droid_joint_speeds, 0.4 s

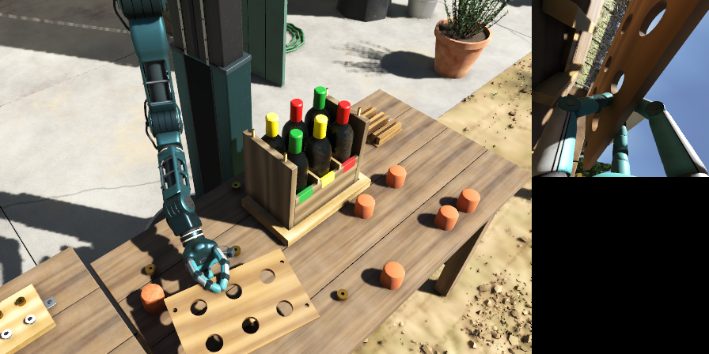R joints -53 3 75 34 -25 -39, 353 462 103, 37 92 14, -3 -14 99, 5, tips 0 -20 150, 5 3 151, -5 3 152. Torso joints 653. Base. Camera 710 895 1037, -54 -44 -72, -63 77 0

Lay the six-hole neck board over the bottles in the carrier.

[0.02, 0.00, -0.08, 1.03, 0.21, -0.96, 0.87, 0.000, 0.000, 0.000, 0.000, 0.000, 0.000, 0.000, 0.000, 0.000, 0.000, 0.000, 0.000, 0.000]
